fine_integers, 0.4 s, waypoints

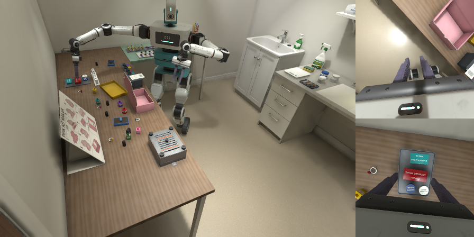R 436 -708 79, 11 -13 -98, -78 -62 0, 115. L 444 171 191, 12 -15 -98, 4 -99 16, 36. Base. Camera 1764 490 953, -75 -17 -64, -26 96 5
43604,-70755,7854,27547,-13291,2419,11452,44364,17079,19100,29804,679,1706,3552,0,0,0

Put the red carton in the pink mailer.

43661,-71229,2519,27541,-13286,2393,11452,44374,17075,19090,29806,681,1703,3552,-6,10,4
